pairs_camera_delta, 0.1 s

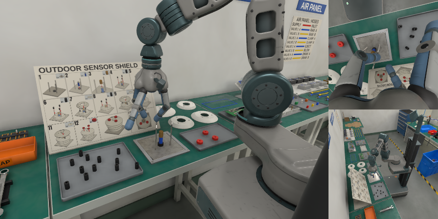R -47 19 647, -5 92 39, -90 -21 38, 26, tips 0 -23 158, 124 0 138, 0 22 157, -124 0 138. Base. Camera 411, 5 -92 -40

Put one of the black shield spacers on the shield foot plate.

position x=-49 y=+10 z=-18 rotation rx=+0.2 ry=-3.7 rz=-1.6 grip=+1 thumb thumb_x=+0 thumb_y=+0 thumb_z=-1 index index_x=-1 index_y=+0 index_z=+1 middle middle_x=+0 middle_y=+1 middle_z=+0 ring ring_x=+0 ring_y=+0 ring_z=+0 | base forward=+0 left=+0 turn_left=+0.0
